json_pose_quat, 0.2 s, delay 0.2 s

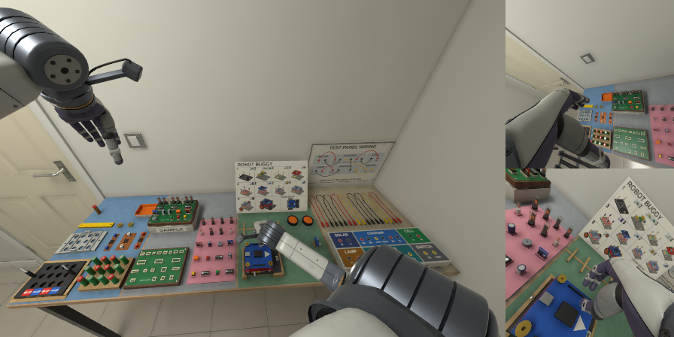R 437 -332 111, 0 0 -100, 88 -47 0, 20, tips 14 29 124, 24 64 126, 6 65 125, -10 40 64, -22 40 57. L 613 -8 589, 0 0 -100, -100 0 0, 96, tips 15 12 123, 21 -106 124, 4 -106 125, -13 -107 122, -28 -104 102. Base. Camera 120 -53 787, 65 -50 -57, -61 -80 0
{"right": {"position": [0.437, -0.332, 0.111], "rotation": [0.000, 0.858, 0.514, -0.002], "gripper": 0.020, "thumb": [0.014, 0.029, 0.124], "index": [0.024, 0.064, 0.126], "middle": [0.006, 0.065, 0.125], "ring": [-0.010, 0.040, 0.064], "little": [-0.022, 0.040, 0.057]}, "left": {"position": [0.613, -0.008, 0.589], "rotation": [0.001, 0.707, -0.707, 0.000], "gripper": 0.096, "thumb": [0.015, 0.012, 0.123], "index": [0.021, -0.106, 0.124], "middle": [0.004, -0.106, 0.125], "ring": [-0.013, -0.107, 0.122], "little": [-0.028, -0.104, 0.102]}, "base": [0.000, 0.000, 0.000]}

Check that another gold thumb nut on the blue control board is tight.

{"right": {"position": [0.419, -0.359, 0.101], "rotation": [-0.003, 0.779, 0.628, 0.000], "thumb": [0.014, 0.030, 0.124], "index": [0.024, 0.064, 0.125], "middle": [0.006, 0.064, 0.125], "ring": [-0.009, 0.040, 0.065], "little": [-0.021, 0.039, 0.059]}}
